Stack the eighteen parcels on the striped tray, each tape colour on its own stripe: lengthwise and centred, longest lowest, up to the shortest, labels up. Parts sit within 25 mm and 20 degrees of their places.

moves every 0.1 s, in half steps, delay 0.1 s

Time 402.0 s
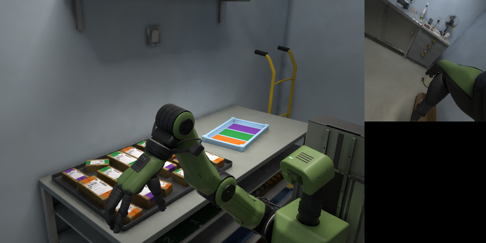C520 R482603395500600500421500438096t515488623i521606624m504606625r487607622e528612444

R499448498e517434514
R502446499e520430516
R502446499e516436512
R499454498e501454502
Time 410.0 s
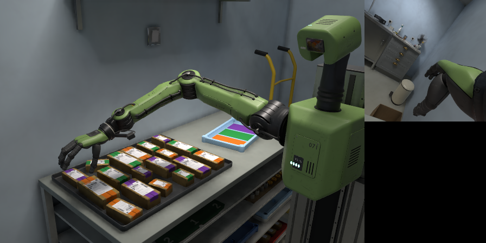C520 R419623484467590471434456439086t515496624i521597626m504597625r488598622e510564543

R510544554520488470500
R513542552518490471500
R515538547518490474500
R515532540515492478500
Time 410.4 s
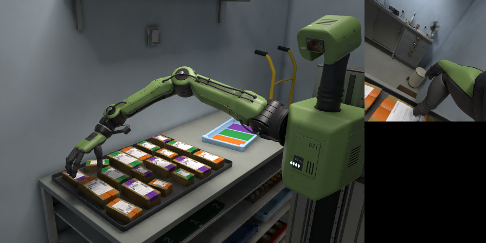C520 R422633496490598481433480429086t515496624i521597626m504597625r488598622e505561536

R513526532513494482500
R511520524511496487500
R509514516507496492500
R505506509504498495500
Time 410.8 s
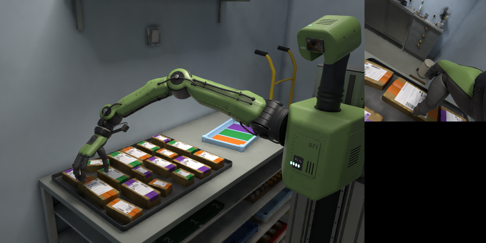C520 R425639503504599490434495425086t515496624i521597626m504597625r488598622e502562531

hold
R500500500
hold
hold
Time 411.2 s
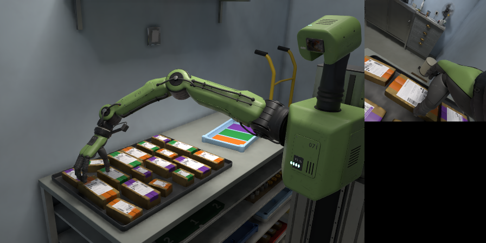C520 R426640505507599492435499424086t515496624i521597626m504597625r488598622e502562530

hold
R503516496501502502500
R504532495505504504500
R504546495507504505500
R506548494509504509500
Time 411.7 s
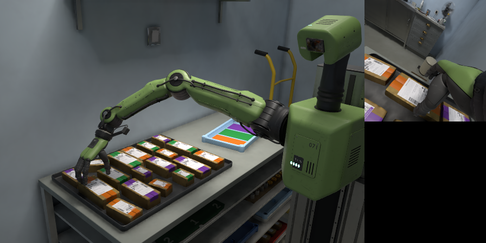C520 R427642504506600493434499424086t515496624i521597626m504597625r488598622e502563531

R506544494508504510500
R504536495507504508500
R504526495507502505500
R503518496505500504500
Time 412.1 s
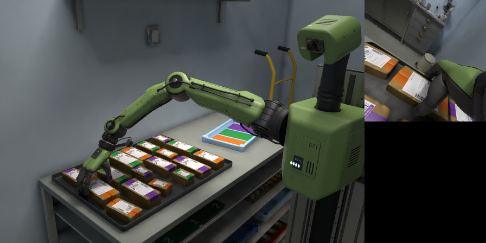C520 R427652503501600499432499426086t515496624i521597626m504597625r488598622e501564531

R501508497504500503500
R500502500
hold
hold
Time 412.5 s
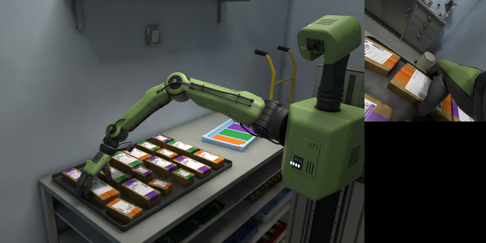C520 R428655503498600503432501427086t515496624i521597626m504597625r488598622e501564530

Rt500505500i500497500m500496500r500496500
Rt500506500i500496500m500495500r500495500
Rm500495500r500495500
Rt500505500i500497500m500495500r500495500
Rt500505500i500497500m500495500r500495500
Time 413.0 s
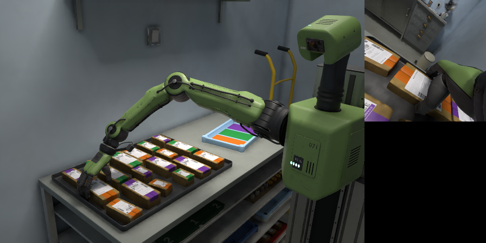C520 R428655503498600503432501427076t515502624i521593626m504593625r488593622e501564530

Rt500506500i500496500m500495500r500495500
Rt499500500m500495500r500495500
Rt500499500i500496500m499500500r500499500
Rm500501500r500501500
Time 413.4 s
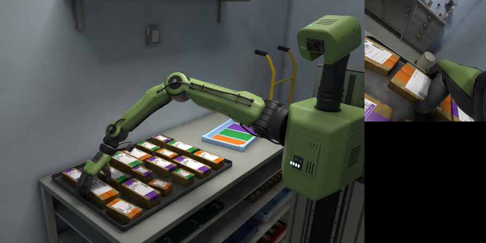C520 R428655503498600503432501427070t515504624i521590626m504589625r488588622e501565530

Ri500496500
Rt500505501i500499500m500498500r500499500
Rt500511501i500497500m500496500r500499500
Rt500518500i500493500m500495500r500498500
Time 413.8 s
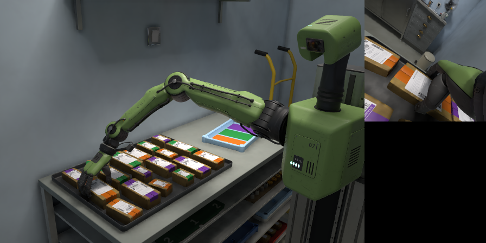C520 R428655503498600503432501427070t515503625i521588626m504588625r488588622e501564530

Rt500517499i500492500m500495499r500498500
R500498500i500491500r500497500
R500488500496500497500m500494499
R498474501493498495500
R497452504488496491500
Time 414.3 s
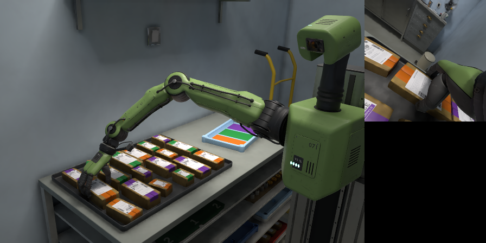C520 R428654503499600502432500427066t515506625i521588626m504588625r487588622e501564530

R496434509486494487500
R495424528490488490500
R497422548492484493500
R506434572495480498500
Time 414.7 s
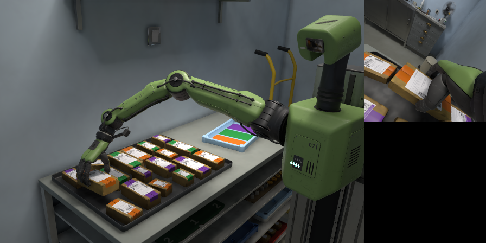C520 R427642506506600493436499423066t515506625i521587626m504588625r487588622e502563531

R516454590498476501500
R524478592502478503500
R529496585502480503500
R530510570504484503500
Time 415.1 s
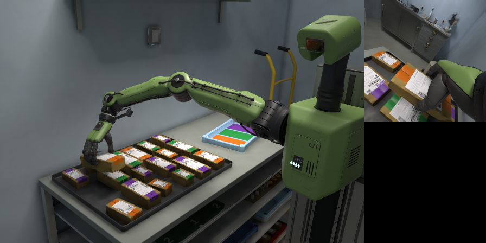C520 R430632523507599492448497414066t515506625i521587626m504588625r487588622e504566535

R526516554504488503500
R520516537504492503500
R514512524503494501500
R509508511
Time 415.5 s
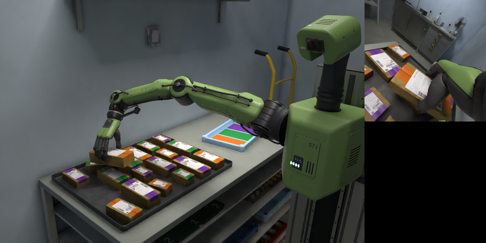C520 R435634534505600494456497410066t515506624i521587626m504588625r487588622e505570538

hold
hold
hold
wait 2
R499496498
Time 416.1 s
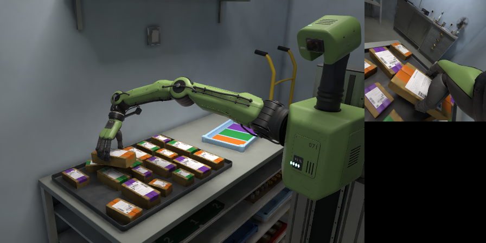C520 R436636537505600495458498409066t515506624i521587626m504588625r487588622e506571539

hold
hold
hold
B498500500
B493500500
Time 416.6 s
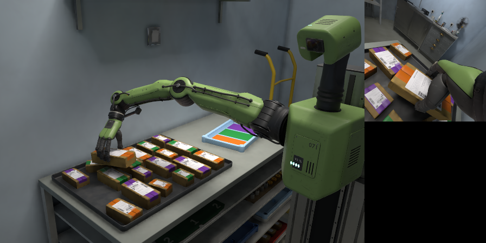C520 R436636536505600495458498409066t515506625i521587626m504588625r487588622e505571539

R502498499 B486500499
B478500497
B470500496
B462500495
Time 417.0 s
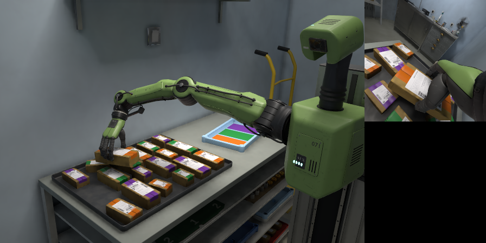C520 R440636540506600496458498409066t515506625i521587626m504588625r487588622e510571542

B456500495
B450500494
B445500494
B440500493
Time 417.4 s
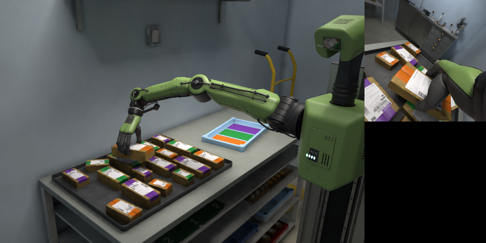C520 R456636553506600495457498410066t515506625i521587626m504588625r487588622e525571555

B435501493
B432501492
B429501494
B428500495
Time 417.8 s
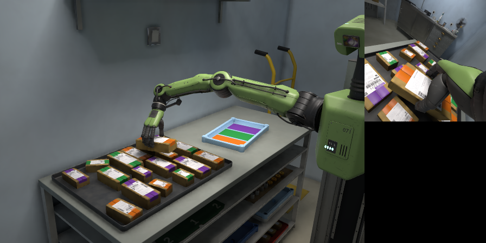C520 R479636574505600495455498411066t515506624i521587626m504588625r487588622e549571573

B426500494
B427501492
B427501491
B429501493
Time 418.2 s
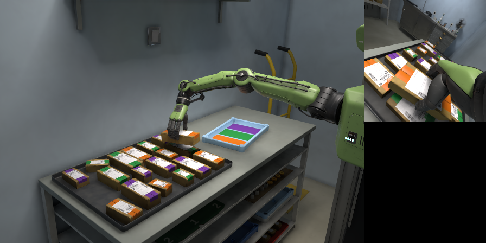C520 R506636595505600495453498412066t515506624i521587626m504588625r487588622e576571594

B432500494
B435500494
B438500494
B443500493
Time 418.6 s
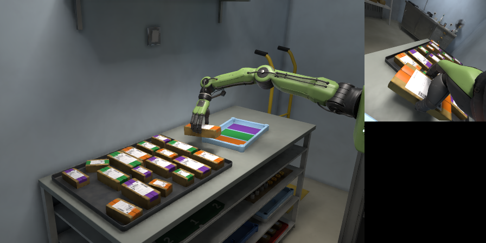C520 R532636615505600495451498413066t515506625i521587626m504588625r487588622e601571612

B449500494
B455500495
B461500496
Rt499515499m501495500 B468500496
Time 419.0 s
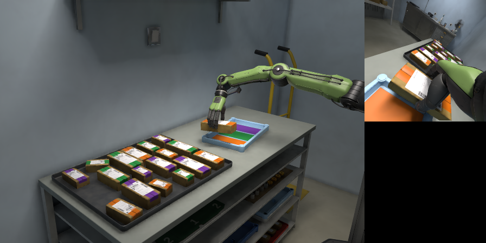C520 R550636629505600495450498414066t515506625i521587626m504588625r487588622e621571626

B476500497
B484500498
B491500499
hold
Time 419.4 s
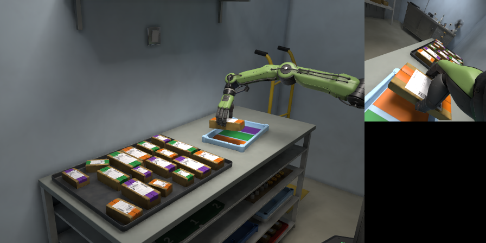C520 R562636638505600495449498414066t515506624i521587626m504588625r487588622e631571633

hold
hold
R503516501501500502500
R507534501502500503500
